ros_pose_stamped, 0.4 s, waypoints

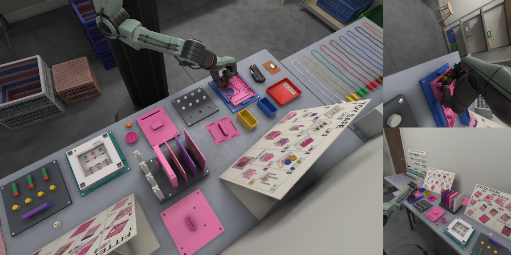R 257 372 27, 38 32 -87, -66 75 -1, 1, tips 22 41 129, 25 68 131, 8 53 79, -13 51 70. Base. Camera 803 97 770, -44 10 -89, 19 98 1
pose: {position: {x: 0.2571, y: 0.3716, z: 0.0274}, orientation: {x: -0.342, y: 0.904, z: 0.087, w: 0.240}}
gripper: {position: 0.0011}
thumb: {thumb_x: 0.0219, thumb_y: 0.0406, thumb_z: 0.1286}
index: {index_x: 0.0248, index_y: 0.0684, index_z: 0.1311}
middle: {middle_x: 0.0084, middle_y: 0.0532, middle_z: 0.0789}
ring: {ring_x: -0.0133, ring_y: 0.0508, ring_z: 0.0700}
base: {forward: 0.0000, left: 0.0000, turn_left: 0.000}

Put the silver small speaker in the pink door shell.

pose: {position: {x: 0.2570, y: 0.3713, z: 0.0270}, orientation: {x: -0.342, y: 0.904, z: 0.087, w: 0.241}}
gripper: {position: 0.0060}
thumb: {thumb_x: 0.0220, thumb_y: 0.0369, thumb_z: 0.1287}
index: {index_x: 0.0239, index_y: 0.0727, index_z: 0.1309}
middle: {middle_x: 0.0084, middle_y: 0.0532, middle_z: 0.0793}
ring: {ring_x: -0.0133, ring_y: 0.0508, ring_z: 0.0711}
